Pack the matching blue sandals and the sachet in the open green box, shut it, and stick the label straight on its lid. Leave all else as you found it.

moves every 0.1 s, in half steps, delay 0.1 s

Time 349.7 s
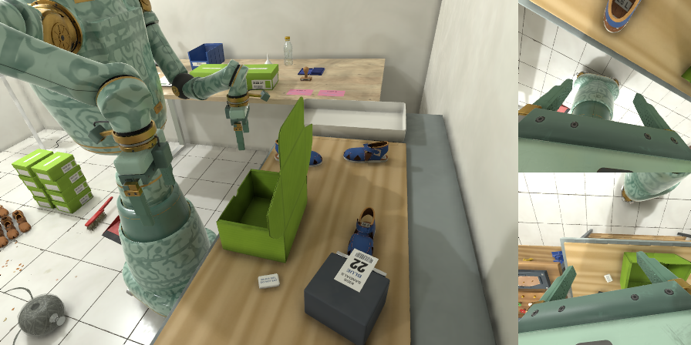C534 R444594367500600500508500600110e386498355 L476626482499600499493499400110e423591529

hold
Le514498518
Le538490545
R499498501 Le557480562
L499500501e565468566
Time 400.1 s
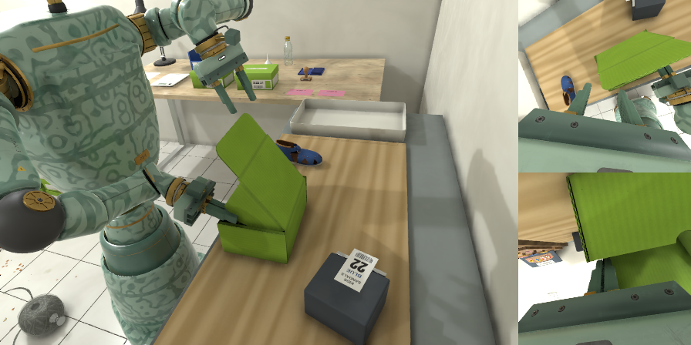C534 R478619380590531469533500595002e410572334 L487570421532594489413524457067e482527499

R500500500 L544496435531582528521
L550510429526582528500
L547526435520574526500
L538536448514558520500
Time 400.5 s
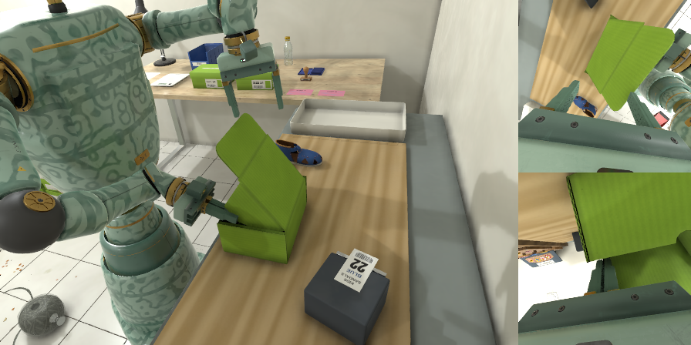C534 R478619380590531469533500594002e410572334 L496571407506600497402506517088e478533478

L522534469506536514500
L511518488502516504500
L506504500500504497503
hold
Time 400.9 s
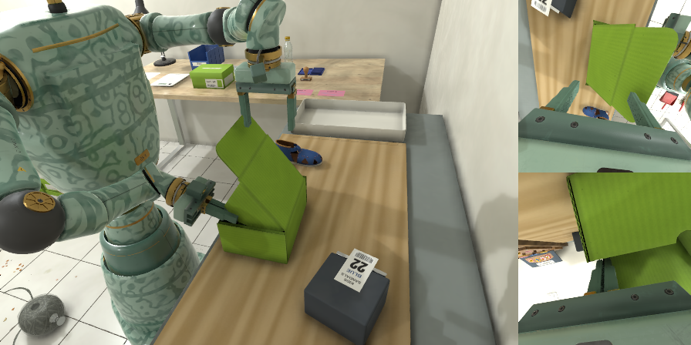C534 R478619380590531469533500595002e410572334 L499576403499600500406499533091e475536470

hold
L500500500
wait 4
L500500503
hold
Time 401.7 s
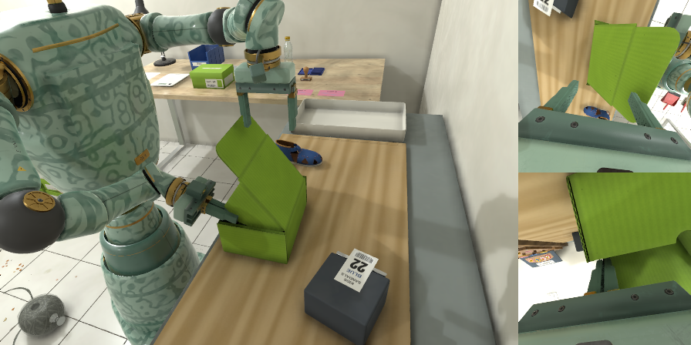C534 R478619380590531469533500595002e410572334 L499576403500600500406500533091e475536470

hold
hold
L480514501500498500500
L462532504500496500500e510528519
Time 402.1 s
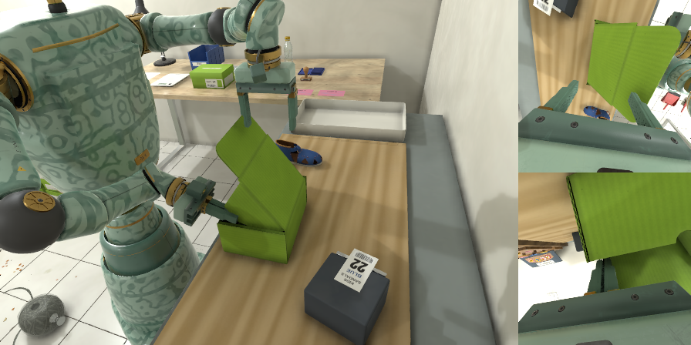C534 R478619380590531469533500595002e410572334 L498577403500600500405500532091e476537471

L458544508
L464548511
L467554510
L474560509
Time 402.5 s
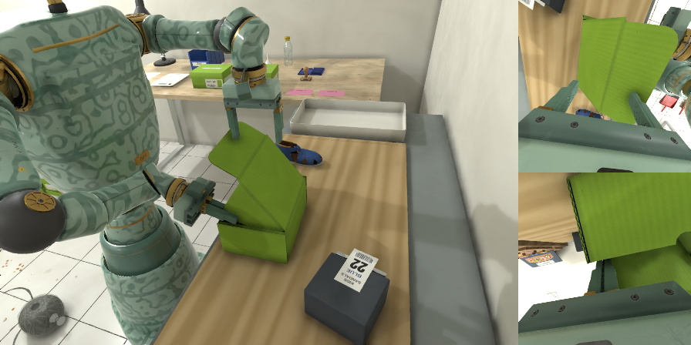C534 R478620380590531469533500595003e410572334 L490587405500600500405500531090e478544476

L482562505
L492564500500500503500
L505562497502500507500
L521558495503500511500
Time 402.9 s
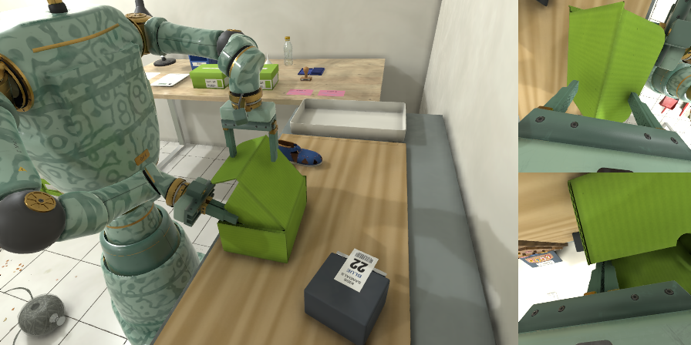C534 R478620380590531469533500595003e410572334 L489599405497600501405497531091e477552476

L529550491507500519500
R500498500500502500513 L529542491508500524500
L518526495505500515500
hold
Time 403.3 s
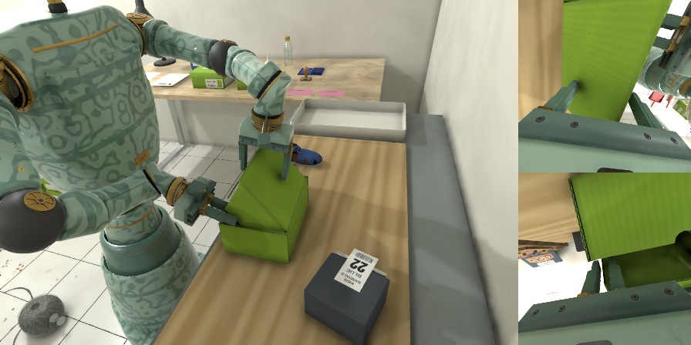C534 R479619380590531468533500594016e410572334 L494607404483598506407482531091e472555466

L501504501
R496500502 L501504501500500497497
R482498505501500501500e497498497 L501502501501500499509
R464496511503500505500 L500500500500500500500
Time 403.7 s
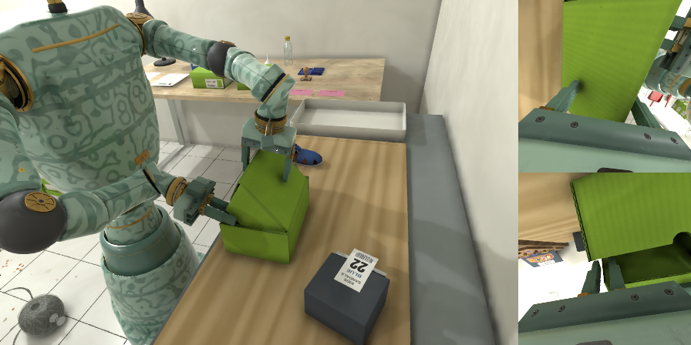C534 R477619381589531468533500594016e410572334 L494608404483598505406483530090e472555466

R453494514503500508500 L500500500
R448494516502500510500
R444490517502500510500e480518495 L499506501498500493500
R440490519502500510500e481520497 L492512503496500483500
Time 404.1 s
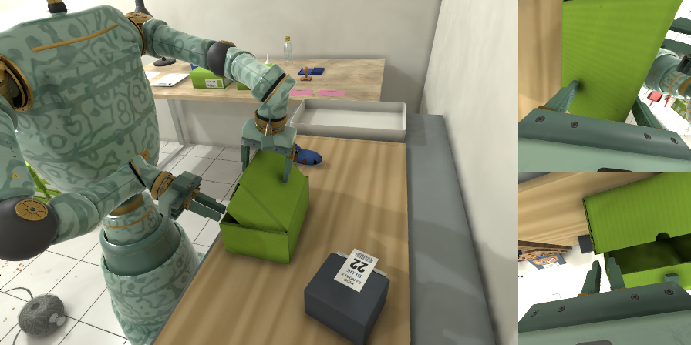C534 R466618384587538469533500594016e406575333 L494608404485599505406484531090e472555467

R460494512 L488522505491500474500
L485528505490500467500
R499500501 L483532507488502465500
L485534505490502467500
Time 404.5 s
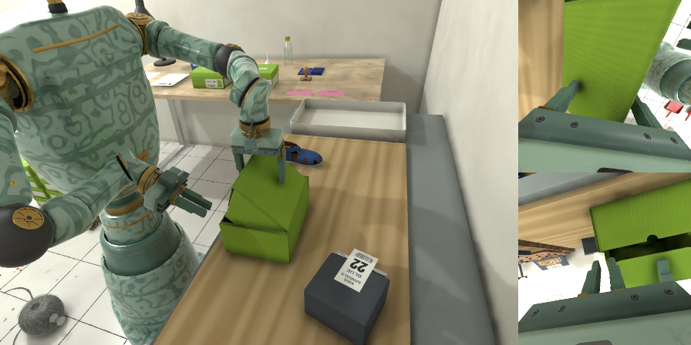C534 R461617386586541470533500594016e404577333 L492613405508600497405508531091e476561478

L488534505490500467500
L488530505491500474505
L488518505498502496500
L485508505507500519509
